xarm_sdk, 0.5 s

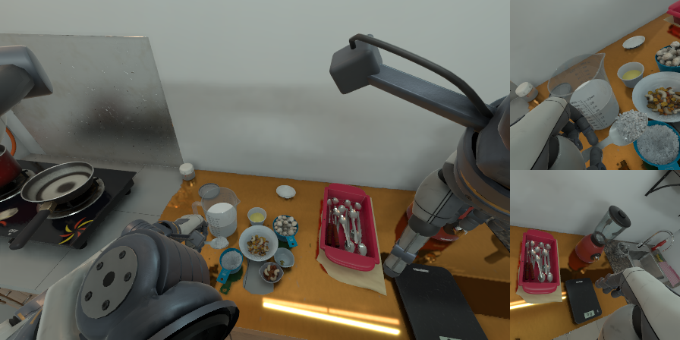R 318 63 447, 0 0 -100, 100 0 0, 96, tips 15 -12 123, 21 106 124, 4 106 125, -13 107 122, -28 104 102. L 163 418 100, 16 -13 -98, -72 -70 -2, 0, tips 18 -36 107, 19 -54 108, 7 -45 64, -10 -42 57, -21 -41 52. Camera 90 68 650, 46 61 -64, 80 -60 0
right.set_servo_cartesian([317.9, 63.3, 446.8, 180.0, 0.0, 90.1])
right.set_gripper_position(850)
right.move_thumb(14.9, -12.0, 123.1)
right.move_index(21.1, 105.6, 124.2)
right.move_middle(3.9, 106.3, 125.3)
right.move_ring(-12.6, 106.7, 121.6)
right.move_little(-28.2, 104.4, 102.2)
left.set_servo_cartesian([163.5, 418.3, 99.6, -178.6, -11.9, -46.0])
left.set_gripper_position(0)
left.move_thumb(17.8, -35.8, 106.7)
left.move_index(18.7, -54.3, 108.1)
left.move_middle(6.6, -44.6, 64.3)
left.move_ring(-9.8, -42.3, 57.2)
left.move_little(-21.5, -40.8, 52.3)

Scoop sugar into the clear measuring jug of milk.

right.set_servo_cartesian([318.0, 63.3, 446.7, 179.9, 0.0, 90.1])
left.set_servo_cartesian([178.5, 477.2, 161.5, -178.4, -7.8, -50.9])
left.move_thumb(19.0, -39.7, 105.0)
left.move_index(19.8, -50.7, 105.4)
left.move_middle(6.5, -44.7, 64.3)
left.move_ring(-9.9, -42.0, 57.3)
left.move_little(-21.2, -40.8, 52.3)
